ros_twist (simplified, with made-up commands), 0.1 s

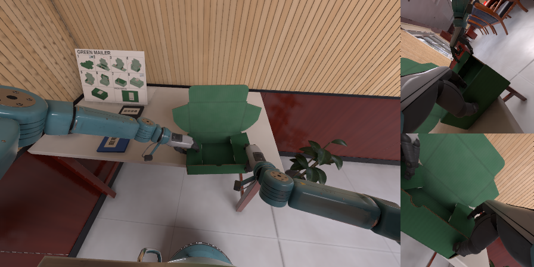R 462 -165 851, 37 0 -93, 93 -2 37, 45, tips 15 9 124, 15 93 125, 6 45 64. L 501 63 831, 20 -26 -95, -2 96 -27, 22, tips 15 -23 124, 15 -75 125, 6 -45 70. Base. Head 3 49. Camera 145 4 1357, 66 3 -75, 5 -100 0

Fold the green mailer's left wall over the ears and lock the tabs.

right_twist: {linear: {x: 0.000, y: 0.000, z: 0.000}, angular: {x: 0.00, y: 0.00, z: 0.00}}
right_gripper: {position: 0.030}
right_thumb: {thumb_x: 0.000, thumb_y: 0.000, thumb_z: 0.000}
right_index: {index_x: 0.000, index_y: 0.000, index_z: 0.000}
right_middle: {middle_x: 0.000, middle_y: 0.000, middle_z: 0.000}
left_twist: {linear: {x: -0.001, y: 0.003, z: 0.004}, angular: {x: 0.01, y: 0.01, z: -0.02}}
left_gripper: {position: 0.007}
left_thumb: {thumb_x: 0.000, thumb_y: 0.000, thumb_z: 0.000}
left_index: {index_x: 0.000, index_y: 0.000, index_z: 0.000}
left_middle: {middle_x: 0.000, middle_y: 0.000, middle_z: 0.000}
cmd_vel: {linear: {x: 0.000, y: 0.000}, angular: {z: 0.00}}
head: {pan: 0.00, tilt: 0.00}
